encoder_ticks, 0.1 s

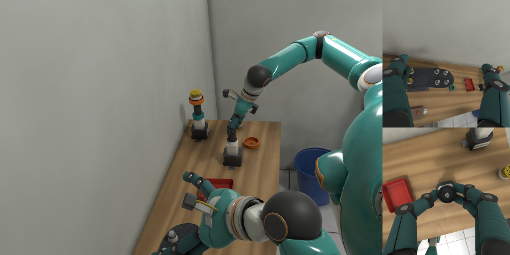R joints 75 80 -56 125 -113 80 -21, 490 -275 952, 42 -6 -90, -9 -100 2, 23, tips 0 -20 145, 12 20 146, -12 20 146. L joints 5 80 53 134 87 -72 145, 416 348 1189, 83 -27 -48, -3 -90 43, 126, tips 0 75 145, 12 -74 147, -12 -74 147. Torso joints 456. Base. Camera 198 722 1650, 34 -76 -55, -93 -34 -11
2900,2961,1411,3465,766,2959,1814,23,0,-20,145,12,20,146,-12,20,146,2103,2955,2654,3576,3039,1227,3698,126,0,75,145,12,-74,147,-12,-74,147,456,0,0,2048

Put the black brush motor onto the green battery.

2903,2963,1413,3465,771,2962,1812,24,0,-22,145,12,22,146,-12,21,146,2103,2955,2654,3576,3039,1227,3698,126,0,75,145,12,-74,147,-12,-74,147,456,0,0,2048
